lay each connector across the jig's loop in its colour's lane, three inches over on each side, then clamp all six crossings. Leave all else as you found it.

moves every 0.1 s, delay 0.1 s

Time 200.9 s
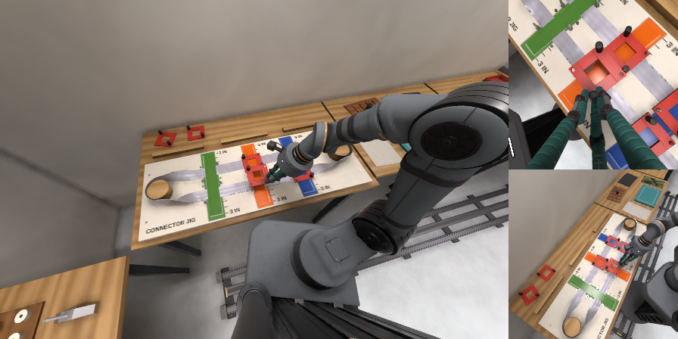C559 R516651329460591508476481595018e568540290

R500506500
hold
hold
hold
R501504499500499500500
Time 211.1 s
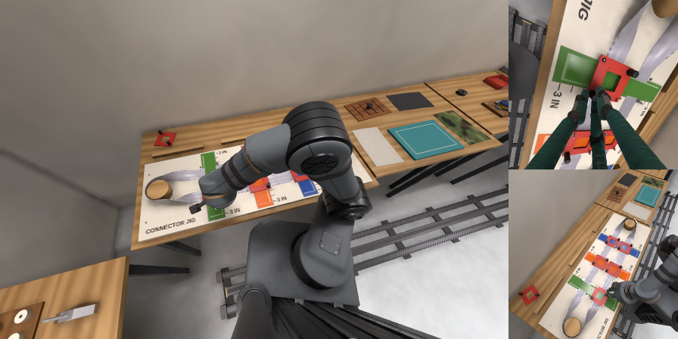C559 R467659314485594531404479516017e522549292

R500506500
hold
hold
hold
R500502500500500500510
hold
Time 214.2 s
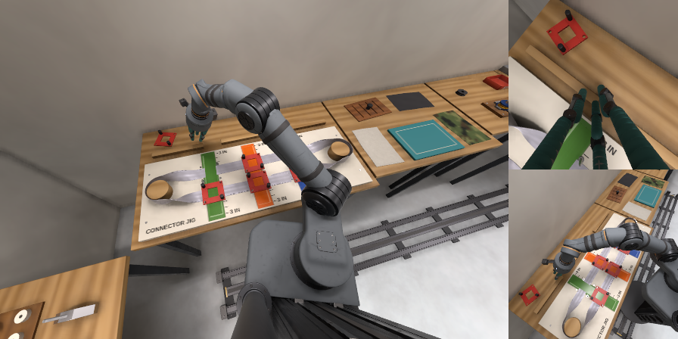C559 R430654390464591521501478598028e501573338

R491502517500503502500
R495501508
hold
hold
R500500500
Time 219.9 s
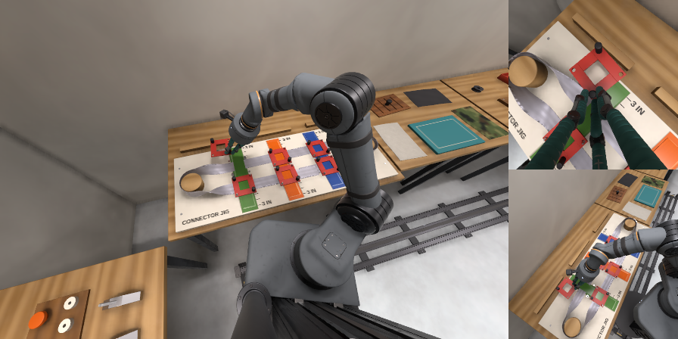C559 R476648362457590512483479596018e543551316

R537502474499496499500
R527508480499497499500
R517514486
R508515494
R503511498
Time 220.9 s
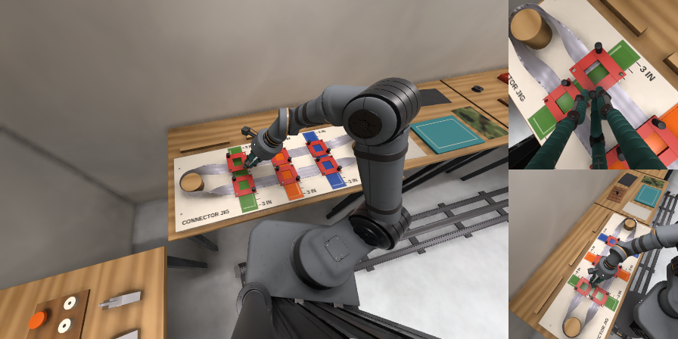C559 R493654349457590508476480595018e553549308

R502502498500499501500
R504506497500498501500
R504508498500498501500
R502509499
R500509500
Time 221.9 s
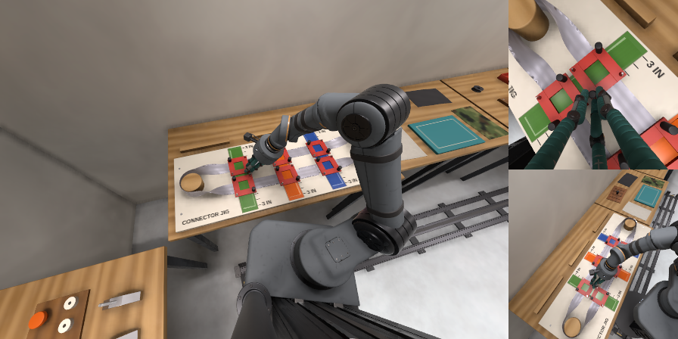C559 R494661348456590507474480595018e552553310

hold
R499502500500500500510
hold
hold
hold
hold
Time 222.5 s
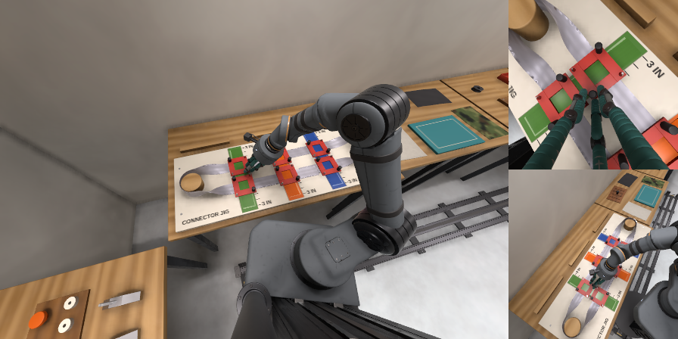C559 R494661348456590507474480595028e552553310

R499501500
hold
hold
R501493500
R504483499
R507470499502501498500
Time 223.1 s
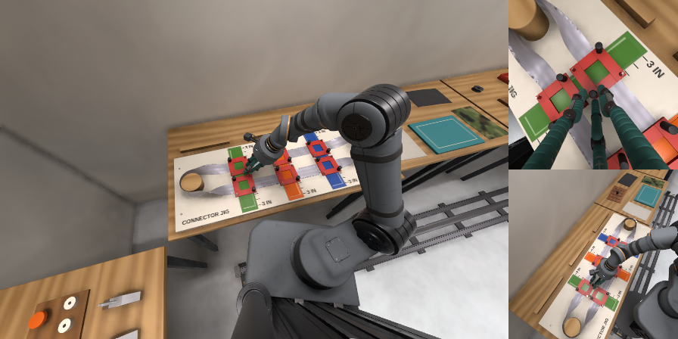C559 R494660348456590507474480595028e553552309

R509461499505501496540
R508458499509502493540
R506459500512503491540
R503461502513504491540
R502465503512504492540
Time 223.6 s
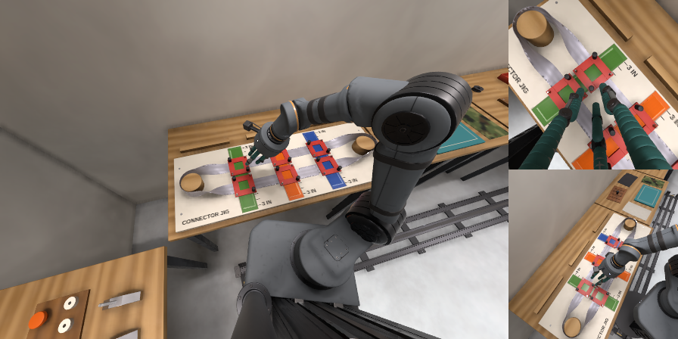C559 R498640347464591520475470592042e560541297

R501472503508503494540
R501481502505501496540
R500491501502500498540
R499497500500500500540
R499500500500500500540
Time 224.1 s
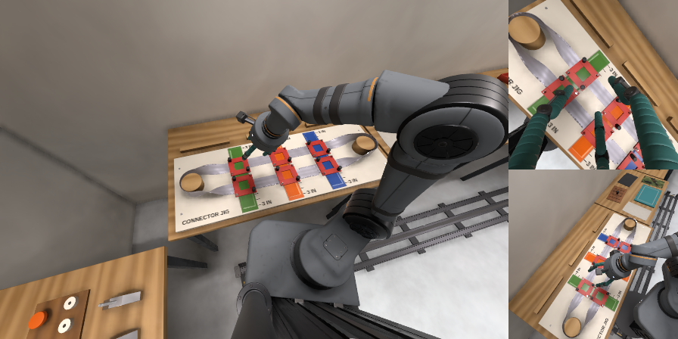C559 R499627348474591533475461588086e563538291

R500500500500500500533
hold
hold
hold
hold
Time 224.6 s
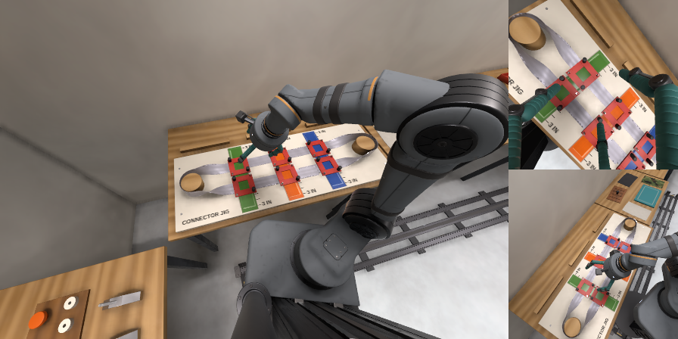C559 R499627348474591533475461589128e563538291

hold
hold
hold
hold
hold
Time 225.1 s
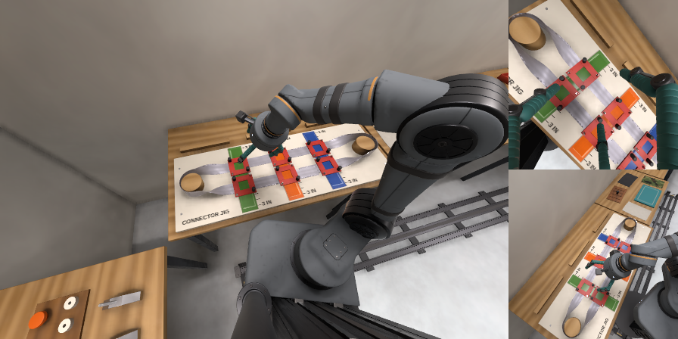C559 R499627348474591533475461589128e563538291

hold
hold
hold
hold
hold
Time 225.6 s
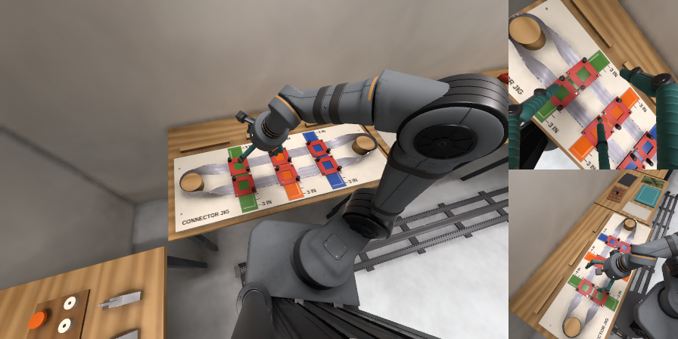C559 R499627348474591533475461589128e563538291

done
